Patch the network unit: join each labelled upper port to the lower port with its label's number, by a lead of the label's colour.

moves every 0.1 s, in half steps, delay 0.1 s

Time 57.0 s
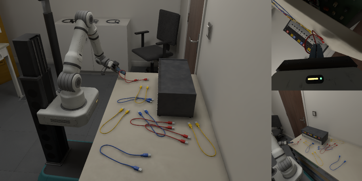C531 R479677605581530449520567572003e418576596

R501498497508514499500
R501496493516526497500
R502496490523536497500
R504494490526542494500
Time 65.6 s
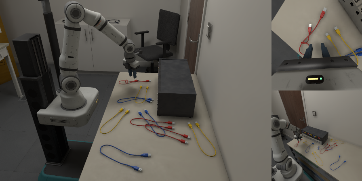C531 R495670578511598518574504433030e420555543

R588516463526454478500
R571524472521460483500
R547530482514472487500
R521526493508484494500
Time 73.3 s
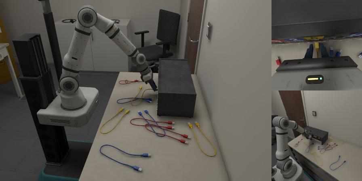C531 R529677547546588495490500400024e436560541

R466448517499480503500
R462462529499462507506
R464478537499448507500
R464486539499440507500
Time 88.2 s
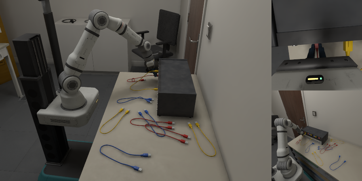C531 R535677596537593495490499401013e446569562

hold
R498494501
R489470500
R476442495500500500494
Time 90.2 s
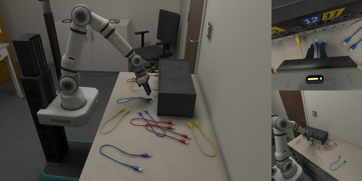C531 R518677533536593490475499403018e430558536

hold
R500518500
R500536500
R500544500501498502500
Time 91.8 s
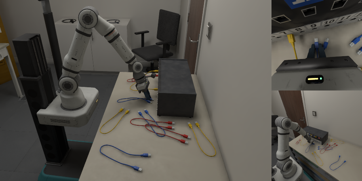C531 R519687533536593490476499403012e438561537

hold
hold
hold
hold
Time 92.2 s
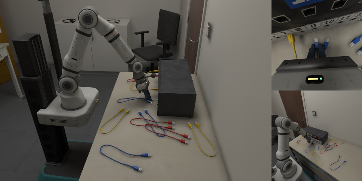C531 R519687533536593490476499403012e438561537

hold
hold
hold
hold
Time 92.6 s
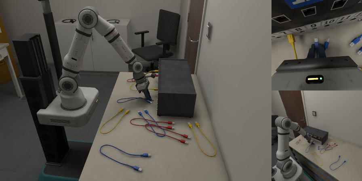C531 R519687533536593490476499403012e438561537

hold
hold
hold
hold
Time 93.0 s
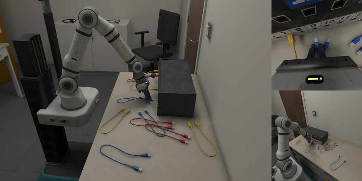C531 R519687533536593490476499403012e438561537

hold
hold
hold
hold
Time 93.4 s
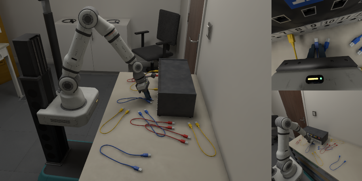C531 R519687533536593490476499403012e438561537

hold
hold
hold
R493480503501500502500
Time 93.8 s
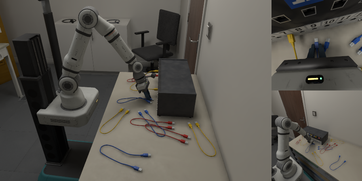C531 R519687533536593490476499403012e438561537

R479462511501500508500
R447458533503500518500
R419470556507500527500
R402472572509498531500
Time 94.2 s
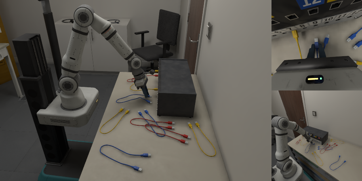C531 R513681536530595491475499403012e431558537

R399466580510494533500
R406464590508492529500
R418468600506492524500
R443480611503492512500
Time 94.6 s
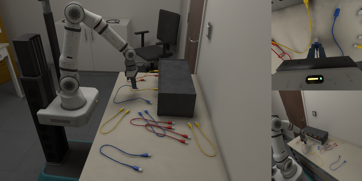C531 R493674553509600497479499402012e419555540

R468494620501492502500
R503510620499492492500
R535520613498492479500
R572528587498492468500
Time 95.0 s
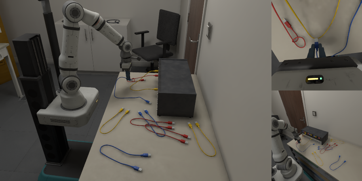C531 R486673577507600497484498401012e418555545

R600530557497494462500
R620522527499496466500
R625508508499498472500
R611496496499498483500
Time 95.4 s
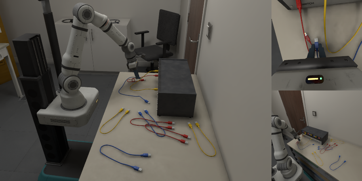C531 R505678590530595495489499401012e429560555

R591494494
R571496494500500496500
R553498493
R531498496
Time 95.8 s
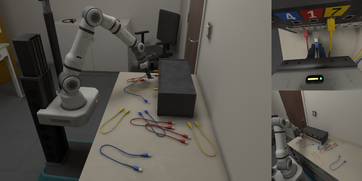C531 R525678589537593495489499401012e439564557

hold
hold
hold
hold
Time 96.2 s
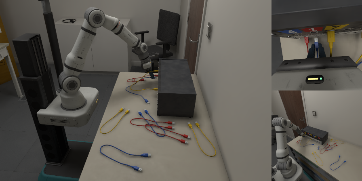C531 R528677589537593495489500401012e441565558

R504500500
R514500498499500503500
R523500497
R523500499
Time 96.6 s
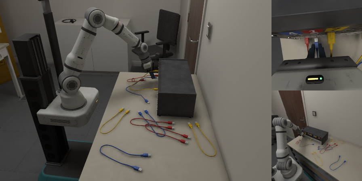C531 R530677588537593495489499401012e442566558

R523500499
R523500499
hold
R519502499
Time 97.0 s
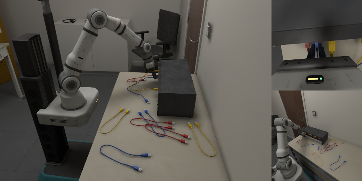C531 R533677588535594495489499401012e445567558

hold
hold
R514500498
hold
hold
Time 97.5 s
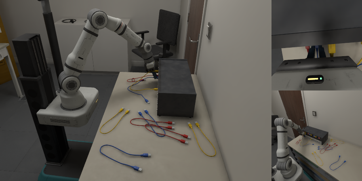C531 R534677588535594495489499401012e446568558

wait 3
R502502499501500497500
R502502499501500497512
hold
hold
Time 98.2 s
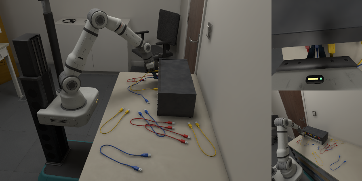C531 R534677588536593495489499401014e445567558

R500500500
R496494502
R488474503
R474452506500500500506
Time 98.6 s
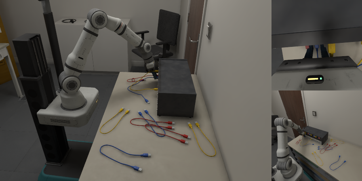C531 R533677588536593495489499401024e445567558

R453450518500504500500
R437460525500510500500
R438460498499514498500
R445450458499518498500
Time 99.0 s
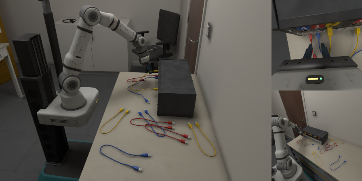C531 R523667592536593494485499401030e436562556

R459446418500522496500
R469452390498524494500
R479472372498526494500
R486494365498528494500
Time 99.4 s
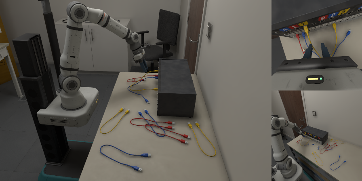C531 R515656573538591487469500405030e421556547

R494512362495528493500
R497520364495528493500
R497524371496526495500
R498526382496524495500
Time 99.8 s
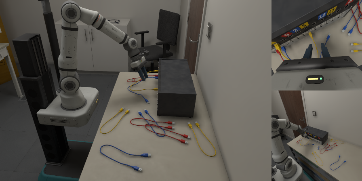C531 R513659544539589478450500413030e415554540

R500528413497516497500
R502530447497510499500
R501520476
hold
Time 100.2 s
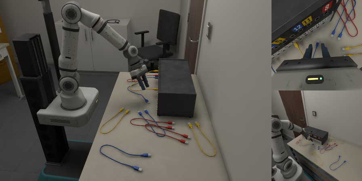C531 R513665528538588472441499419030e418554537

hold
hold
hold
hold
R504520498499516498500
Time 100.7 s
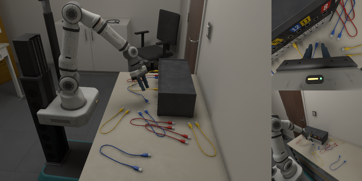C531 R512665527538588472441499419030e418555537

R506544500499532498500
R509564501500536500500
R507570501500532500500
R503566501500522500500
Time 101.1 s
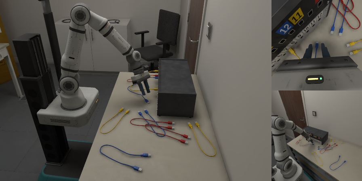C531 R514675527531588465426499433030e428557539

R501554502500512500500
R500538500
R500528500
R498516501
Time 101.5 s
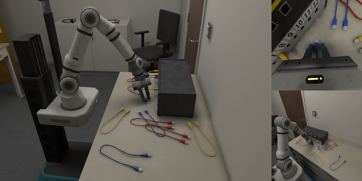C531 R514686528529588462421499439030e439561541

hold
hold
R498502501500500500470
hold
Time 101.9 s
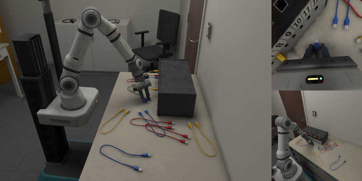C531 R514687528529588462421500439030e440562542

hold
R500502500
hold
hold
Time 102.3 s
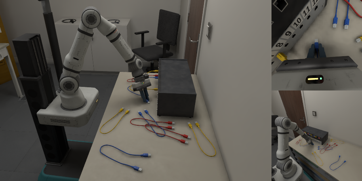C531 R514687528529588462421500439013e440562542

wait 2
R501474502500496500500
R502446506499488498500
R502430521496470495500
R506430541493452494500
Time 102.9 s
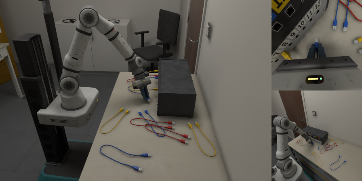C531 R514681528531588463423500436013e435560541

R510434565492442492500
R514438583494438492500
R514446590496438491500
R518454584498442490500
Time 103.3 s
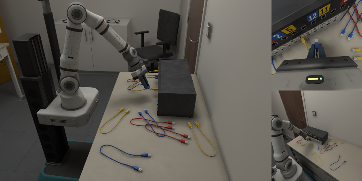C531 R516667541548584474454499411013e421555540

R523470564498454490500
R528486545500468494500
R533498521501484497500
R532500504499494498500
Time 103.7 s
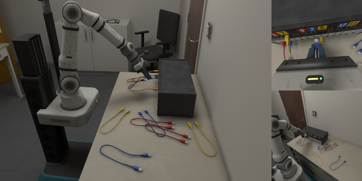C531 R521661555559580491487499401012e417554540

R521502498
hold
hold
hold
